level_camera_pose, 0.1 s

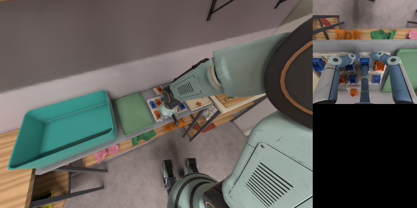R 57 564 301, -5 99 13, -99 -7 13, 30, tips 0 -23 147, 21 12 147, -19 11 141. Camera 592, 0 83 56, 100 0 0
R514641325495599513401493513030t500500500i500500500m500500500

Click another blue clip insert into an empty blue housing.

R515645324496599510401495513033m497502508
